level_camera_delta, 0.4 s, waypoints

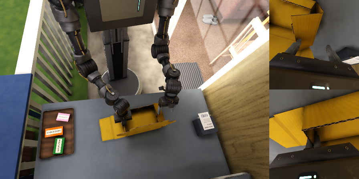R 4 1000 175, 8 95 -31, 97 0 24, 2. L 271 893 243, 1 90 -43, 97 10 24, 85. Base. Camera 1023, 7 91 40, 100 -8 0

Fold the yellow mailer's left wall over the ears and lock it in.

R500503500502501501498 L465524491502501493501 B500500500
